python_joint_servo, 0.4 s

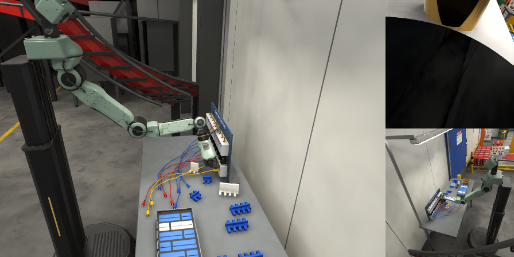R joints 3 40 58 -29 -86 98, 775 -130 59, 26 12 -96, -10 -98 -15, 0, tips 19 43 128, 25 67 132, 8 54 76, -14 51 67. Torso joints 720. Base. Camera 388 -1327 885, 19 88 -43, 98 -21 1
arm.servo_j([0.054, 0.690, 1.005, -0.510, -1.502, 1.703])
arm.gripper.move(0.000)
arm.move_thumb(0.019, 0.043, 0.128)
arm.move_index(0.025, 0.067, 0.132)
arm.move_middle(0.008, 0.054, 0.076)
arm.move_ring(-0.014, 0.051, 0.067)
torso.move(0.720)
base.move(0.000, 0.000, 0.000)

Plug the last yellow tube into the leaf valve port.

arm.servo_j([0.050, 0.588, 1.161, -0.525, -1.431, 1.742])
arm.move_thumb(0.025, 0.067, 0.114)
arm.move_index(0.030, 0.043, 0.114)
base.move(0.001, 0.000, 0.001)
